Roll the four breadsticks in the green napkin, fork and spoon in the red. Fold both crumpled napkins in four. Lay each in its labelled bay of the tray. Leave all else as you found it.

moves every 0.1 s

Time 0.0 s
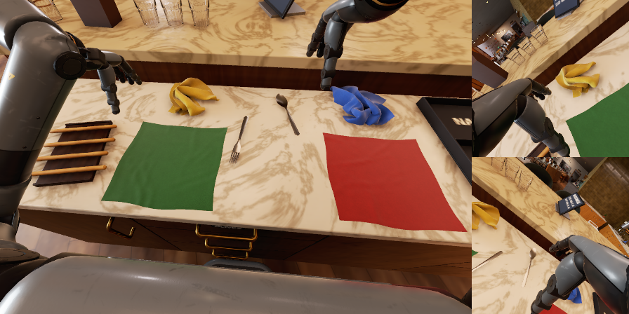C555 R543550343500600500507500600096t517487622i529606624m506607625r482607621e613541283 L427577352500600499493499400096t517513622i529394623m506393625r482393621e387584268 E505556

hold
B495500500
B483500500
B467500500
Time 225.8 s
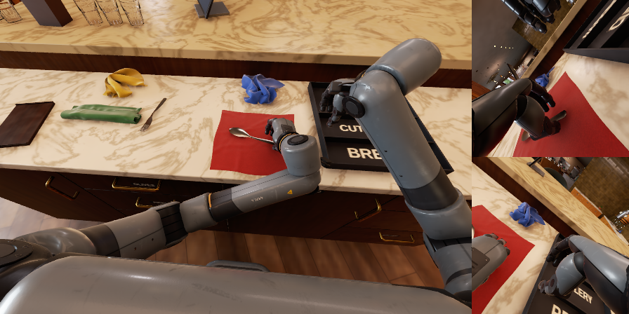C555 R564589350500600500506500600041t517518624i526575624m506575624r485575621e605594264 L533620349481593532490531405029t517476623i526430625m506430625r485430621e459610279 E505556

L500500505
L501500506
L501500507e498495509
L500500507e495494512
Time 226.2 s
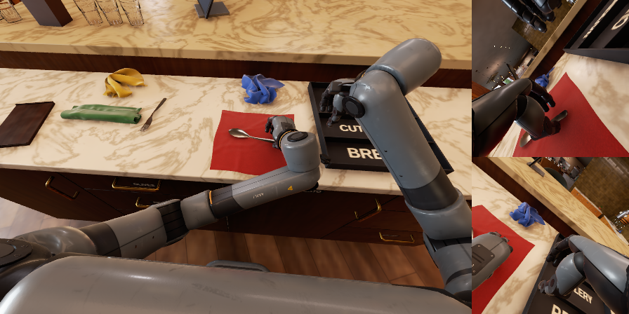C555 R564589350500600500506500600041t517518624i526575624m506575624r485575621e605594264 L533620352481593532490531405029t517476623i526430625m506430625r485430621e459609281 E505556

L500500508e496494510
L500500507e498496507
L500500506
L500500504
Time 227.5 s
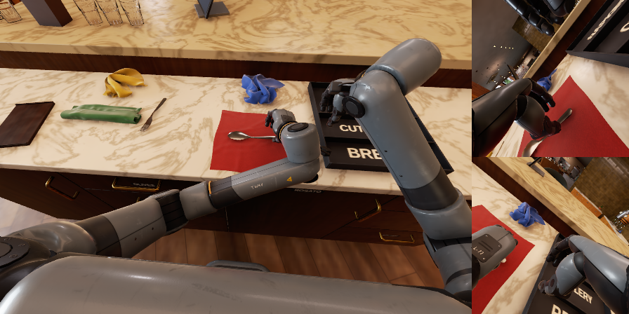C555 R564589350500600500506500600041t517518624i526575624m506575624r485575621e605594264 L533616355481593532490531405030t517477624i526430625m506430625r485430621e459606285 E505556

L494480497500501500500
L488482500499503500500
L482485502498505500500
L474488504497507500500e470498509
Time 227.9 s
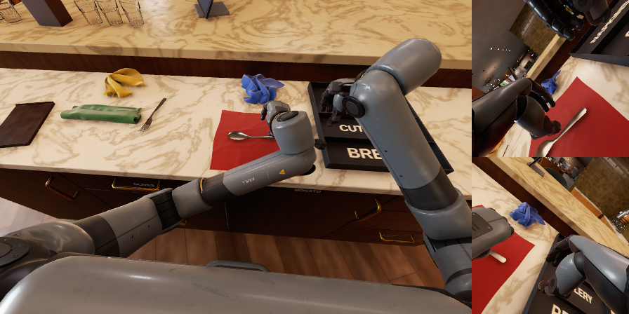C555 R564589350500600500506500600041t517518624i526575624m506575624r485575621e604594264 L527608355483593531485529405030t517477624i526430625m506430625r485430621e456606285 E505556

L468489506496510500500e456493515
L462490507495513499500e453494509
L458491507494515499500
L455492508494516500500
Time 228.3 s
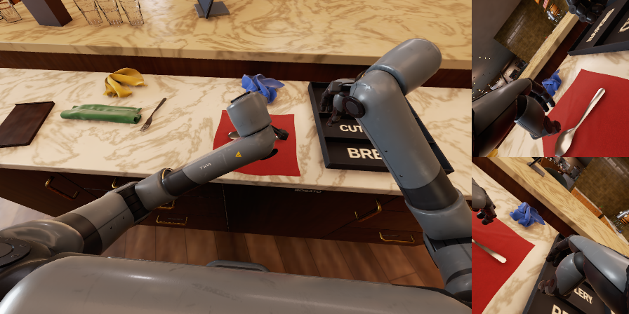C555 R564589350500600500506500600041t517518624i526575624m506575624r485575621e605594264 L510604358490596527466522409030t517476624i526430625m506430625r485430621e437605288 E505556

L454492509494517500500
L452494510494517500500
L452495510494518500500
L454496509494518500500
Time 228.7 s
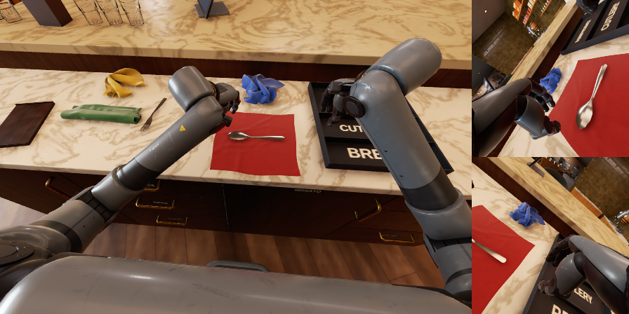C555 R564589350500600500506500600041t517518624i526575624m506575624r485575621e605594264 L490602362496598520442514419030t517476624i526430625m506430625r485430621e419603283 E505556

L456497509494517500500
L460498509494516500500
L463499509495515499500
L466500509496514500500
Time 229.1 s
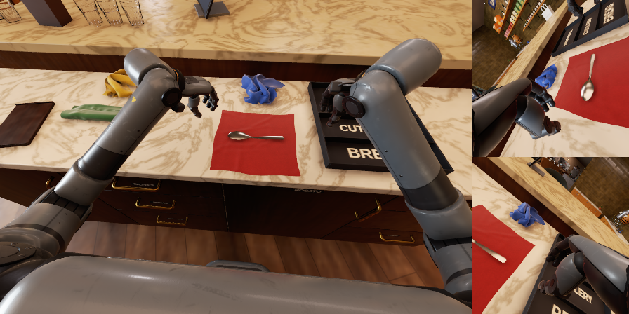C555 R564589350500600500506500600041t517518624i526575624m506575624r485575621e605594264 L473602365501599513425510435030t517476624i526430625m506430625r485430621e407597280 E505556

L467501509496514500500
L468501510497514500500
L468501510497514501500
L468502511497514501500
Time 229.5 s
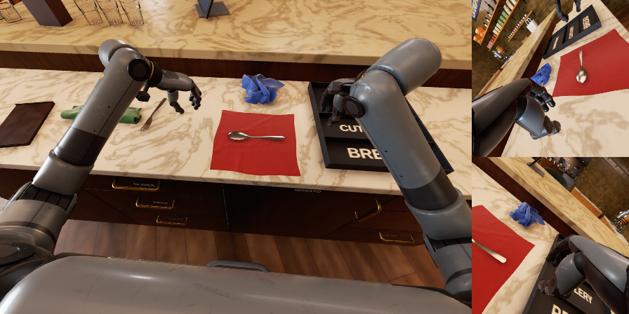C555 R564589350500600500506500600041t517518624i526575624m506575624r485575621e605594264 L459602369503600508413506452030t517476624i526430625m506430625r485430621e402592281 E505556

L469503511497514501500
L470504512498514501500
L470505512498514502500
L471505512498514502500
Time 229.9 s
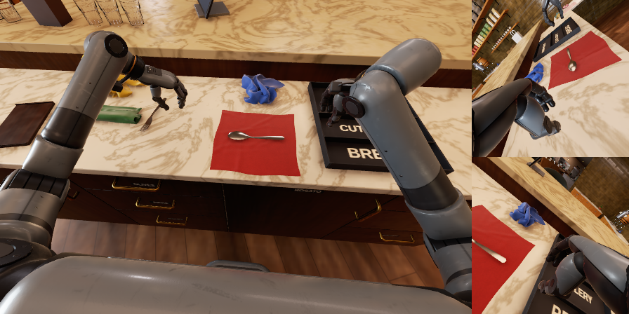C555 R564589350500600500506500600041t517518624i526575624m506575624r485575621e605594264 L447604373503600505405504469030t517476624i526430625m506430625r485430621e400586286 E505556

L471506512498514502500e500482515
L472507512498514502500e502481516
L472508513498514502500
L473509513499514502500
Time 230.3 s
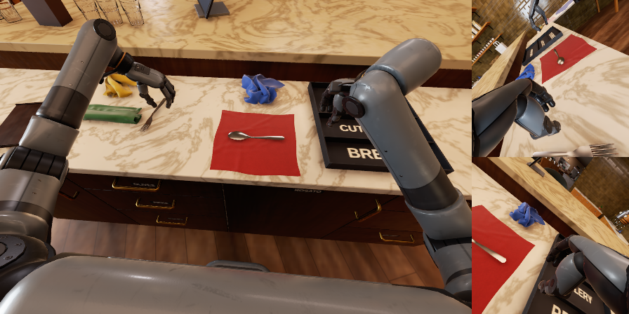C555 R564589350500600500506500600041t517518624i526575624m506575624r485575621e605594264 L433608379501600501400501493030t517476624i526430625m506430625r485430621e402578293 E505556

L473510514499514502500
L475510513499514502500
L478509512500513502500
L484508509500510502500
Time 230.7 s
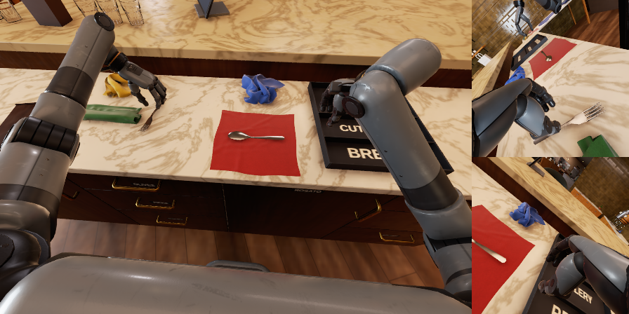C555 R564589350500600500506500600041t517518624i526575624m506575624r485575621e605594264 L423612384500600500401500513030t517476624i526430625m506430625r485430621e409569303 E505556

L488505506500506501500
L494503502500503501500
hold
hold
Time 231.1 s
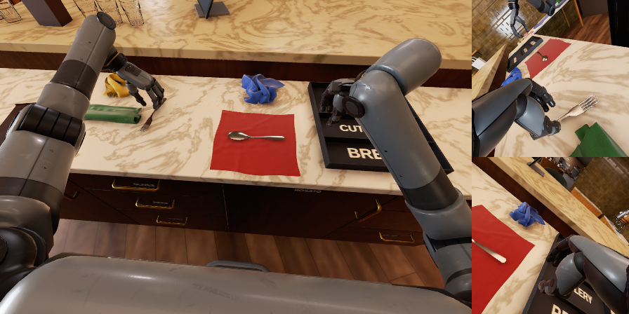C555 R564589350500600500506500600041t517518624i526575624m506575624r485575621e605594264 L421613385499600500401499517030t517476624i526430625m506430625r485430621e413565307 E505556

hold
L499502501500500500500t500502499i500498500m500498499r500498500
L499505501500501500500
L499508501t500502500m500498500
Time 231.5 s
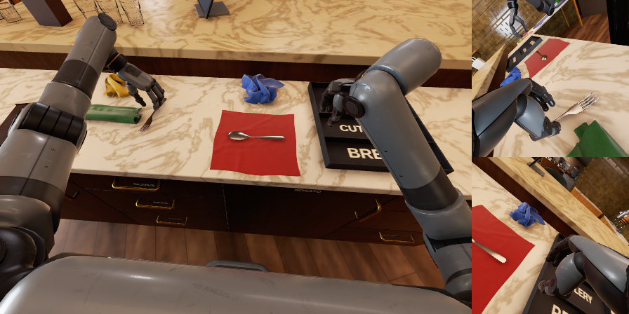C555 R564589350500600500506500600041t517518624i526575624m506575624r485575621e605594264 L420614385499600500402499518033t517478623i526429625m506429624r485428621e413565308 E505556

L499510501500501500500
L499512501500501500500
L499513501
L500512500
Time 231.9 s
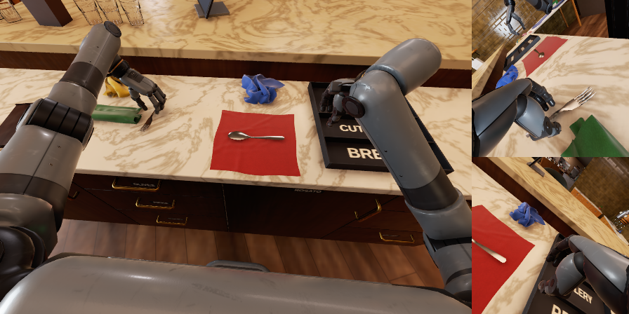C555 R564589350500600500506500600041t517518624i526575624m506575624r485575621e605594264 L420620386499600500402499518034t517479624i526428625m506428625r485428621e417564309 E505556

L500511500
L500509500
L500506500
hold
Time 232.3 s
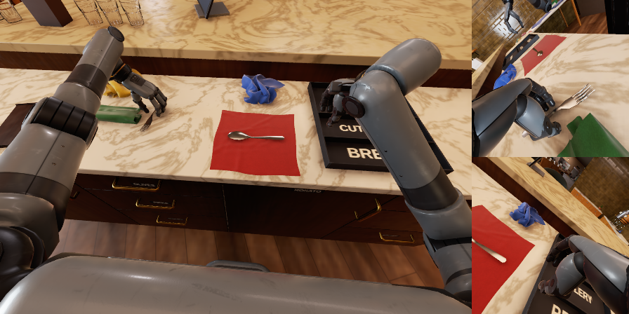C555 R564589350500600500506500600041t517518624i526575624m506575624r485575621e605594265 L420622386499600500402499519033t517479624i526429624m506429625r485428621e418564310 E505556

hold
Lm500499500
Li500498501
Lt500496500i500501501m500502500r500503500
Lt500494500i500504500m500505500r500505500
Lt500494500i500505500r500505500
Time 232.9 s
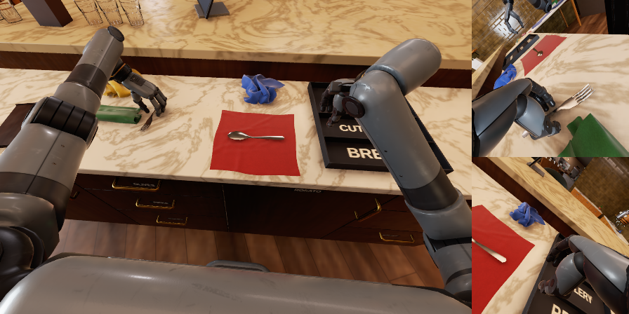C555 R564589350500600500506500600041t517518624i526575624m506575624r485575621e604594265 L420622386499600500402499519029t517476624i526430625m506430625r485431621e418564311 E505556

Lt500495500i499506500m500505500r500506500
Lt500495500m500505500r500506500
Lt500495500i499507500m500505500r500506500
Lt500495500i499508499m500505500r501506500
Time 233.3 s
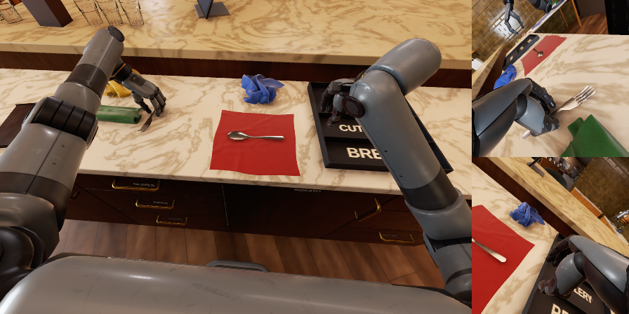C555 R564589350500600500506500600041t517518624i526575624m506575624r485575621e604594265 L420622386499600500402499519018t517469624i525433626m506437625r486438621e418564311 E505556

Lt500495500i499509499m500505500r501506500
Lt500500499i499509499m500501500r501506500
Lt500498499i500502499m500501499r500501500
L498505500500500501500t501492498i500503499m500502499r500502499
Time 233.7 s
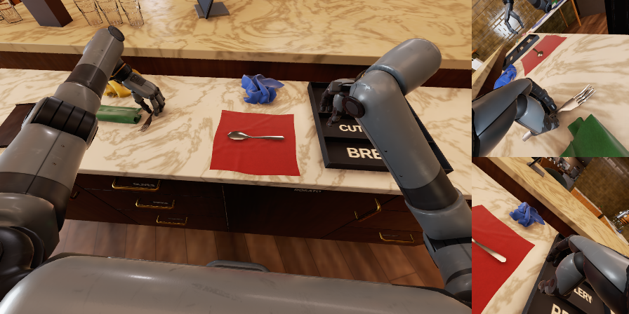C555 R564589350500600500506500600041t517518624i526575624m506575624r485575621e604594265 L420622386499600500402499519014t517469624i525439625m506439625r487443622e418564311 E505556

Lt501490497i500503498
Lt501491498
Li500504499
hold
L498504500
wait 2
L498503500
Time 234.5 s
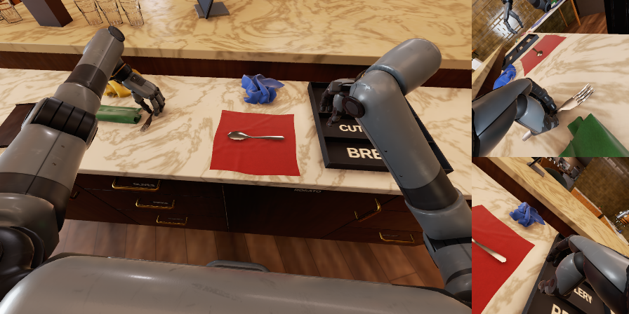C555 R564589350500600500506500600041t517518624i526575624m506575624r485575621e604594265 L420622386499600500402499519012t517467624i525438625m506439625r486442621e418564310 E505556

L499501500
L499500500
L499498500
L499497500
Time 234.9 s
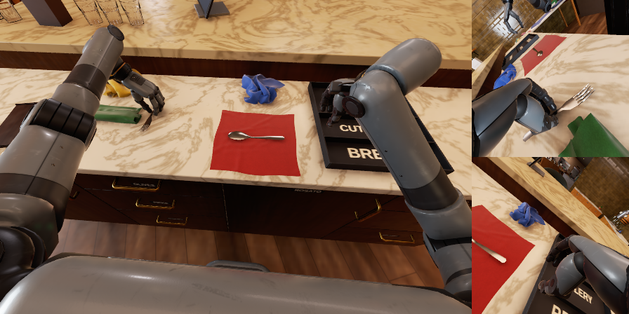C555 R564589350500600500506500600041t517518624i526575624m506575624r485575621e605594264 L420621386498600500402498519008t517464623i525439625m506439625r487444621e418564310 E505556

L500497500
Lt500497499i500504499m500502499
hold
Lt500498500
Li500501500m500501500
hold
Lt500498499m500501500
Li500502499
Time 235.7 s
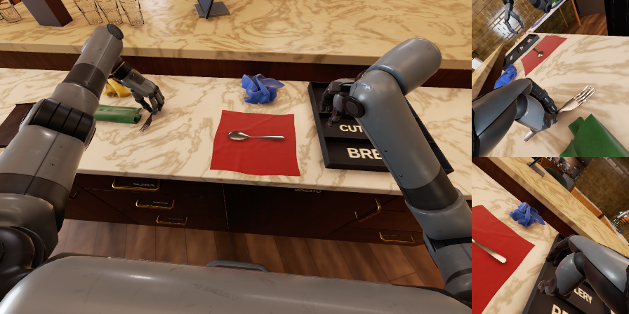C555 R564589350500600500506500600041t517518624i526575624m506575624r485575621e605594264 L420621386498600500402498519001t517460622i524443624m506441624r487444621e417564310 E505556

L500502500t500498499
L500503500m500501500
L499504500i500501500
L499506500
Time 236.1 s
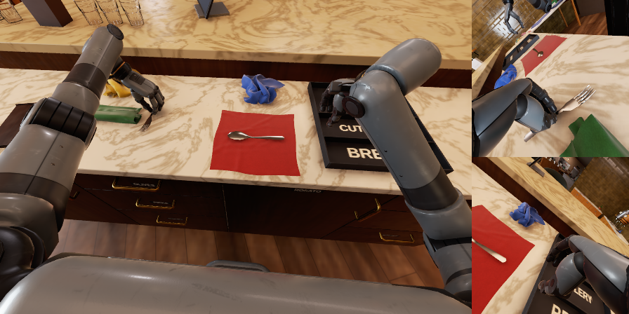C555 R564589350500600500506500600041t517518624i526575624m506575624r485575621e604594265 L420621386498600500402498519000t517459622i524443624m506442624r487444621e417564310 E505556

hold
hold
hold
L500506498
L502506494
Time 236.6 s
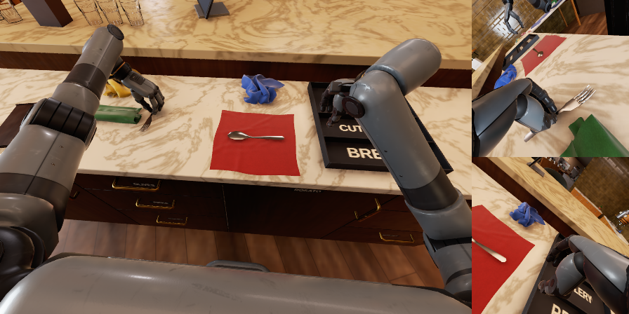C555 R564589350500600500506500600041t517518624i526575624m506575624r485575621e604594265 L420621386498600501402498519000t517460622i524444624m506442624r487444621e417565310 E505556

L503506490
L505505486499499500500
L506505483499498500500
L507505482
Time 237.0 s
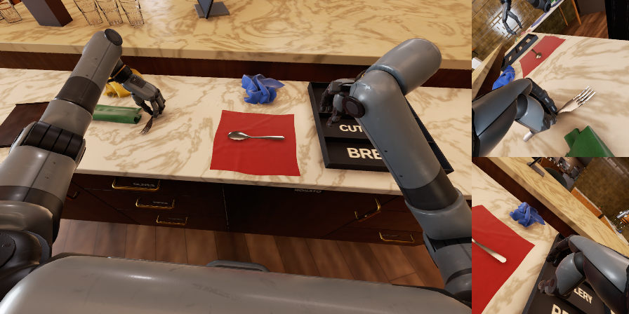C555 R564589350500600500506500600041t517518624i526575624m506575624r485575621e605594265 L422621381498600501402497518001t516460622i524444624m506442624r487444621e409573302 E505556

L507505482499499499500
L508505482499499499500
L507505483499499499500
L506505485499499499500
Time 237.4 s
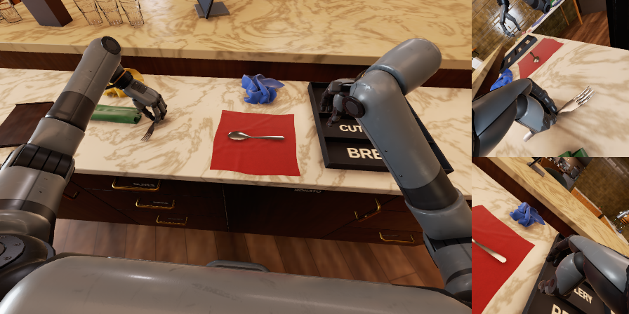C555 R564589350500600500506500600041t517518624i526575624m506575624r485575621e605594265 L425621374498600501401498516001t516460622i524444624m506442624r487444621e403579294 E505556

L505505488499499500500
L504505491499499500500
hold
L500505497
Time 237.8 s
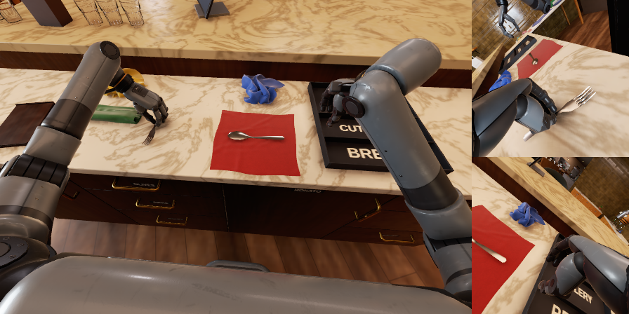C555 R564589350500600500506500600041t517518624i526575624m506575624r485575621e605594265 L427621371498600501401498515001t516460622i524444624m506442624r487444621e401581291 E505556

hold
hold
L501505496e496500496
L504505492
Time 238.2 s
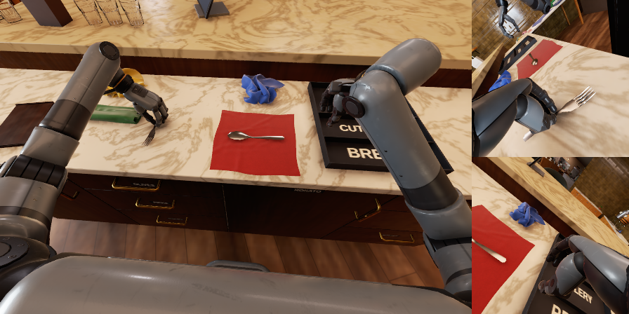C555 R564589350500600500506500600041t517518624i526575624m506575624r485575621e605594264 L427621369498600501401498515001t516460622i524444624m506442624r487444621e400581290 E505556

L506505488
L508505484499499499500
L510505482
L511505480499499500500
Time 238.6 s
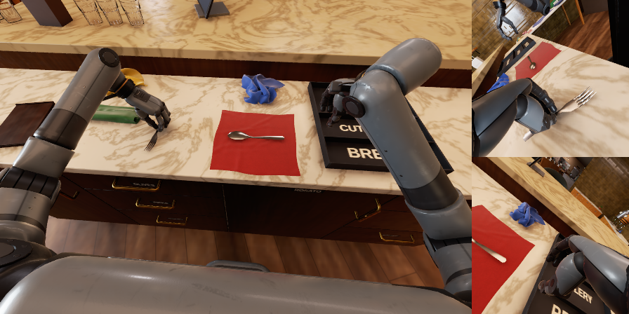C555 R564589350500600500506500600041t517518624i526575624m506575624r485575621e605594265 L431621363498600500401498514001t516460622i524444624m506442624r487444621e397583285 E505556

L510505480
L510505480
L510505479499499499500
L510505479
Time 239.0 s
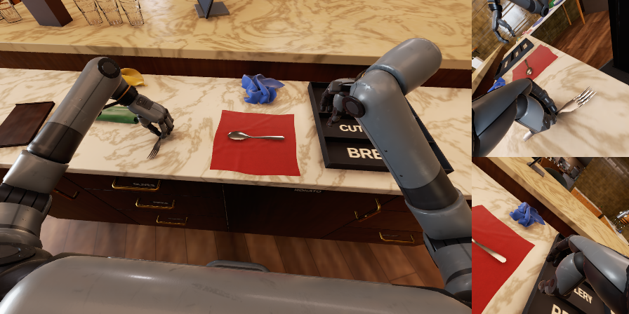C555 R564589350500600500506500600041t517518624i526575624m506575624r485575621e605594265 L435621355498600501401498513001t516460622i524444624m506442624r487444621e394586278 E505556

L510505479
L510505479499499500500
L509505479
L509505479
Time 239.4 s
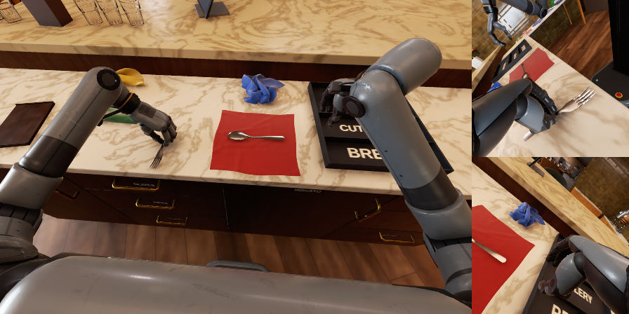C555 R564589350500600500506500600041t517518624i526575624m506575624r485575621e605594265 L439621347498600501401498512001t516460622i524444624m506442624r487444621e392588271 E505556

L509505479499499499500
L509505479
L509505479
L509505478499499500500
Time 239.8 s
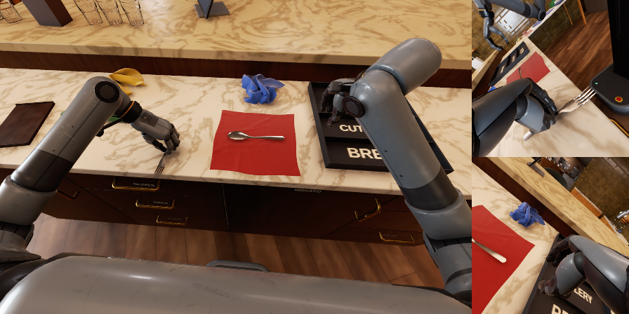C555 R564589350500600500506500600041t517518624i526575624m506575624r485575621e605594265 L443621338498600501401498511001t515460622i524444624m506442624r487444621e390590265 E505556

L508505478
L508505478
L507505479
L507505481
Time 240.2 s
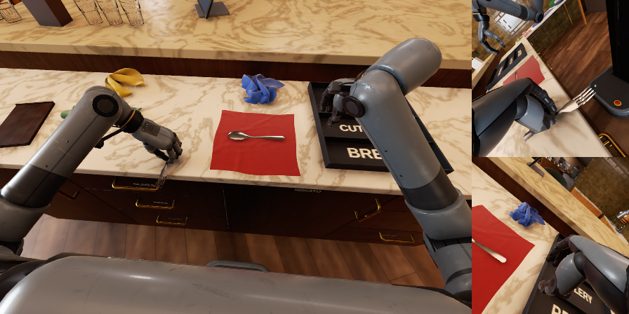C555 R564589350500600500506500600041t517518624i526575624m506575624r485575621e605594265 L447621330498600501401498510001t515460622i524444624m506442624r487444621e388590258 E505556

L505505485499499499500
L503505489
L502505494
L501505497499500500500
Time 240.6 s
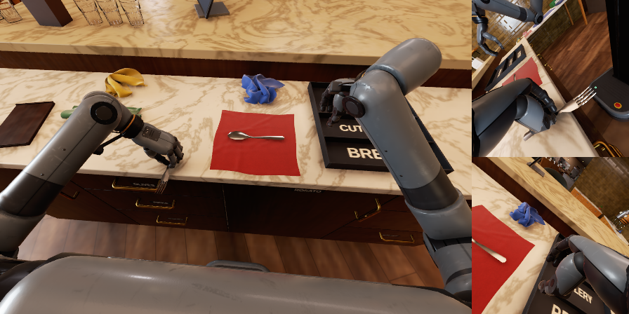C555 R564589350500600500506500600041t517518624i526575624m506575624r485575621e605594265 L448621327498600501400498509001t515460622i524444624m506442624r487444621e388591254 E505556

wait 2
L500504498t502500501i500498501m500499500r500498500
L500502499t502510502i501490501m500491501r499490501
L500501499t502521502i502481501m500487500r498482501
L499500500499499499500t501525501i502482500m500483500r498480500
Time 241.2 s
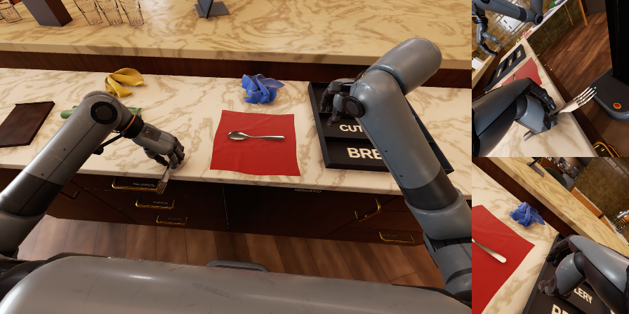C555 R564589350500600500506500600041t517518624i526575624m506575624r485575621e605594265 L448621326498600500400498509010t516464623i525438625m506437625r486438621e387591254 E505556

L499497500t500518500i501486500m500487500
L500496500t500508500
L500496500
L500496500500500499500r500499500
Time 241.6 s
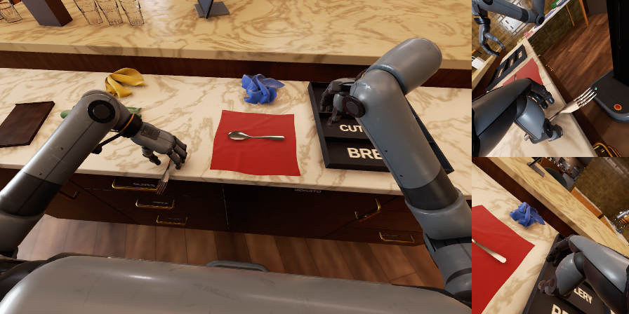C555 R564589350500600500506500600041t517518624i526575624m506575624r485575621e605594265 L448619326499600500400499508048t517485624i526421625m506421625r485421621e387590254 E505556

hold
hold
hold
L499500495500500499500
